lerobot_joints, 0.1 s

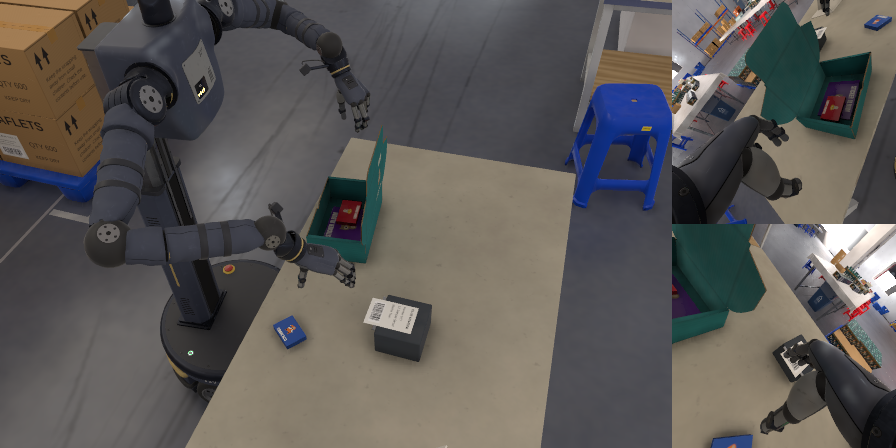R joints 29 72 -49 108 59 -41 15, 496 -342 159, 0 0 -100, 93 37 0, 96, tips 15 -10 124, 21 103 125, 4 103 125, -12 104 121, -28 103 103. L joints 22 62 -36 124 58 -60 8, 443 219 201, 0 0 -100, -77 64 0, 59, tips 15 -10 125, 24 -84 126, 7 -84 125, -10 -40 66, -21 -39 60. Torso joints 821. Base. Camera 799 -1213 1264, -20 68 -71, 97 22 -7
{"right_j1.pos": 28.7, "right_j2.pos": 72.2, "right_j3.pos": -48.7, "right_j4.pos": 108.0, "right_j5.pos": 59.5, "right_j6.pos": -41.5, "right_j7.pos": 14.9, "right_grip.pos": 100, "right_thumb_x.pos": 14.6, "right_thumb_y.pos": -9.8, "right_thumb_z.pos": 123.6, "right_index_x.pos": 21.3, "right_index_y.pos": 102.7, "right_index_z.pos": 125.0, "right_middle_x.pos": 3.9, "right_middle_y.pos": 103.1, "right_middle_z.pos": 125.4, "right_ring_x.pos": -12.2, "right_ring_y.pos": 104.3, "right_ring_z.pos": 121.4, "right_little_x.pos": -27.6, "right_little_y.pos": 102.8, "right_little_z.pos": 103.1, "left_j1.pos": 21.9, "left_j2.pos": 61.7, "left_j3.pos": -35.6, "left_j4.pos": 124.3, "left_j5.pos": 57.6, "left_j6.pos": -59.6, "left_j7.pos": 7.7, "left_grip.pos": 62, "left_thumb_x.pos": 15.3, "left_thumb_y.pos": -9.9, "left_thumb_z.pos": 124.7, "left_index_x.pos": 23.9, "left_index_y.pos": -84.3, "left_index_z.pos": 125.5, "left_middle_x.pos": 6.6, "left_middle_y.pos": -84.3, "left_middle_z.pos": 125.3, "left_ring_x.pos": -9.9, "left_ring_y.pos": -40.1, "left_ring_z.pos": 66.1, "left_little_x.pos": -21.3, "left_little_y.pos": -38.9, "left_little_z.pos": 59.9, "t1.pos": 821.3, "forward.pos": 0.0, "left.pos": 0.0, "turn_left.pos": 0.0}

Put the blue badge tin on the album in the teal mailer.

{"right_j1.pos": 24.0, "right_j2.pos": 73.1, "right_j3.pos": -47.1, "right_j4.pos": 110.8, "right_j5.pos": 47.8, "right_j6.pos": -42.5, "right_j7.pos": 32.1, "right_grip.pos": 100, "right_thumb_x.pos": 14.7, "right_thumb_y.pos": -9.9, "right_thumb_z.pos": 123.6, "right_index_x.pos": 21.2, "right_index_y.pos": 101.8, "right_index_z.pos": 125.1, "right_middle_x.pos": 4.0, "right_middle_y.pos": 103.5, "right_middle_z.pos": 125.3, "right_ring_x.pos": -12.1, "right_ring_y.pos": 104.2, "right_ring_z.pos": 121.5, "right_little_x.pos": -27.6, "right_little_y.pos": 102.5, "right_little_z.pos": 103.7, "left_j1.pos": 22.0, "left_j2.pos": 61.5, "left_j3.pos": -35.7, "left_j4.pos": 124.3, "left_j5.pos": 57.5, "left_j6.pos": -59.7, "left_j7.pos": 7.9, "left_grip.pos": 62, "left_thumb_x.pos": 15.3, "left_thumb_y.pos": -9.7, "left_thumb_z.pos": 124.7, "left_index_x.pos": 23.9, "left_index_y.pos": -84.1, "left_index_z.pos": 125.5, "left_middle_x.pos": 6.6, "left_middle_y.pos": -84.5, "left_middle_z.pos": 124.5, "left_ring_x.pos": -9.9, "left_ring_y.pos": -40.2, "left_ring_z.pos": 65.7, "left_little_x.pos": -21.1, "left_little_y.pos": -39.5, "left_little_z.pos": 59.2, "t1.pos": 821.3, "forward.pos": 0.0, "left.pos": 0.0, "turn_left.pos": 0.0}
